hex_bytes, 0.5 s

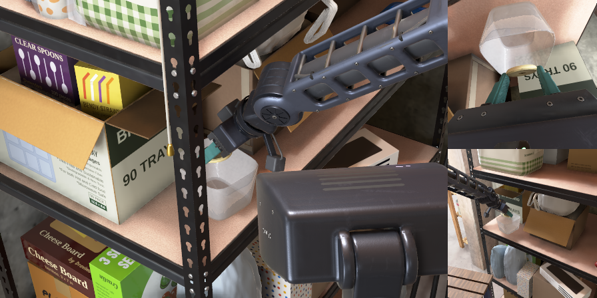R -35 796 1067, -47 77 42, -67 0 -75, 54. Camera 920, -2 60 80, 100 3 0

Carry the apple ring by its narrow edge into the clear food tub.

92980E9AE847A468A384E
